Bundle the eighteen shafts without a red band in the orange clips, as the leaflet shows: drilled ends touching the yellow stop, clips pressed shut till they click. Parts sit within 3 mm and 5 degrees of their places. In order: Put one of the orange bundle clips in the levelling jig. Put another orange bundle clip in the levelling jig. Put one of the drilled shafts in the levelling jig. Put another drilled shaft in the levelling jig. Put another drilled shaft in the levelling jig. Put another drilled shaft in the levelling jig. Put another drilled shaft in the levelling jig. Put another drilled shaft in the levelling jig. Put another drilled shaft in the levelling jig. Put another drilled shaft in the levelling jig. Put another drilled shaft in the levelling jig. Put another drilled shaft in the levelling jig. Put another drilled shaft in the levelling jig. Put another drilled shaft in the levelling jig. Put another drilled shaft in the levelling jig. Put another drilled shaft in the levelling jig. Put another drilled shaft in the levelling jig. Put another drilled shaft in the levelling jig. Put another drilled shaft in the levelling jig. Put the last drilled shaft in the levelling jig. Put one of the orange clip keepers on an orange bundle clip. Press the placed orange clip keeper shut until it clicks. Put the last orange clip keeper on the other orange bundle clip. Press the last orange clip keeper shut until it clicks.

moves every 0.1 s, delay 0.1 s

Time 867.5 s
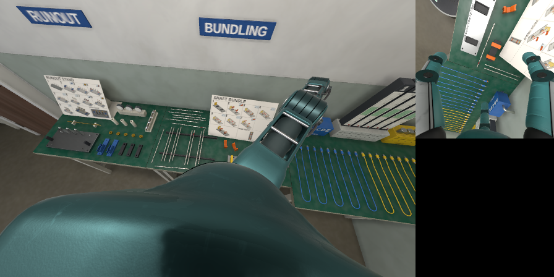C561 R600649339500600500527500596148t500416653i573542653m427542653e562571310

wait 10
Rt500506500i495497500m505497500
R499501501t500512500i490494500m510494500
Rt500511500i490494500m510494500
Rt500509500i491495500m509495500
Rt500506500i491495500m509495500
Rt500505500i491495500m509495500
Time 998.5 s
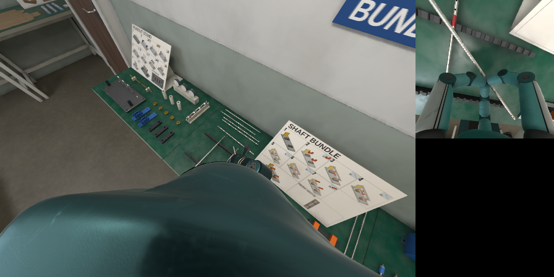C561 R541671291510600502547497412002t500493637i512507636m493504636e496644242

R530490450498539502500
R539488454498538500500
R545487454497536497500
R549487450495533495500
R546487442493531494500
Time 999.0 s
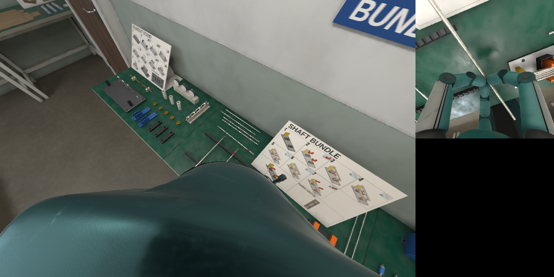C561 R561665265509599493481495402002t500493637i512507636m493504636e499645247

R540487434492529493500
R530488428489526493500
R520490426487524493500
R509492433488520494500
R501493445489516496500
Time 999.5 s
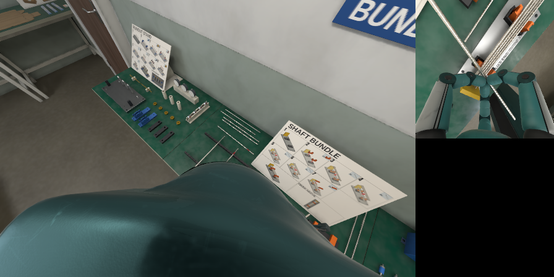C561 R574659228512595473438486423002t500493636i512507636m493504636e509645246

R498496464492510498500
R499498480495505499500
Rt500506495i490494493m508496493
Rt500505496i492495495m506496494
R500500499
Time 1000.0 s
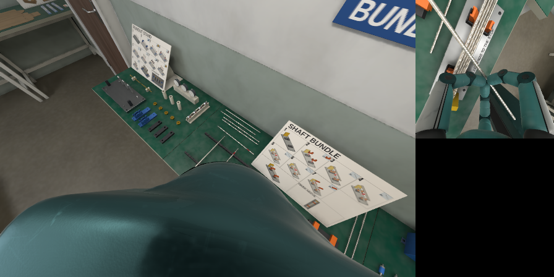C561 R573658218511593465430482431002t500493637i512507636m493504636e510645245

hold
R500500500 B500500498
B500500488
B500500471
B501500455
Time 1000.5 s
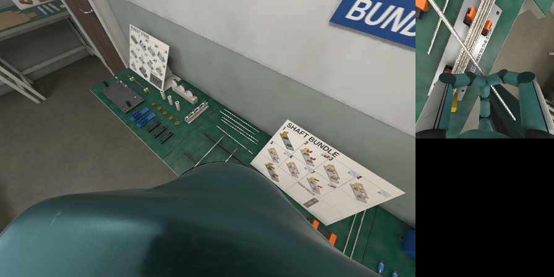C561 R573658218511593464430481431002t500493637i512507636m493504636e510645245

R500500499 B501500448
B500500452
B500500466
B502500485
R500500501 B511500491
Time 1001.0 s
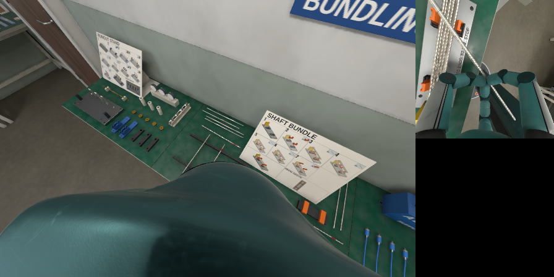C561 R573658218511593465430481431002t500493637i512507636m493504636e510645246

B525500482
B540499465
R501500504 B550497452
B555497448
B553496451
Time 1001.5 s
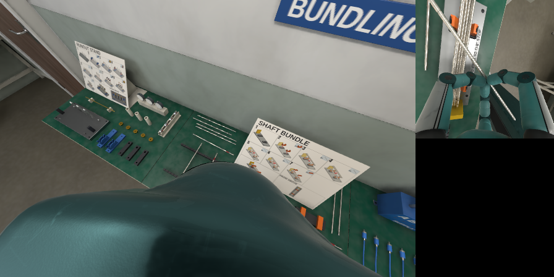C562 R573658217511593464430481431002t500493637i512507636m493504636e510645245

B546497457
B534497469
B518498483
R499499498
R499499497
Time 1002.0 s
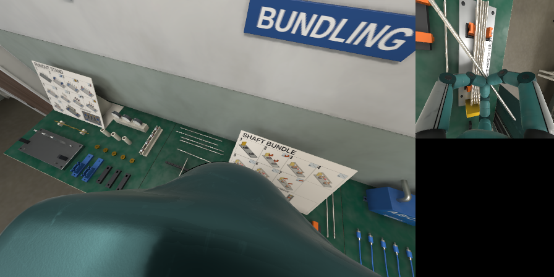C562 R573658217511593464431481431002t500493637i512507636m493504636e509645244

hold
hold
hold
hold
hold
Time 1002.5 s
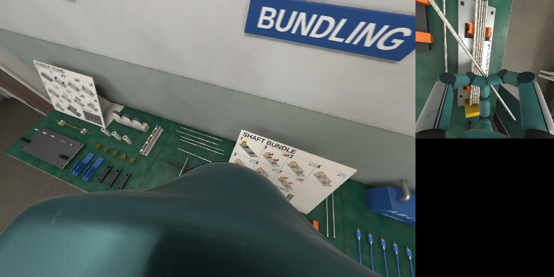C562 R573658217511593464431481431002t500493637i512507636m493504636e509645245

hold
hold
B500500500
R501500500501502500500
R502500499502504501500
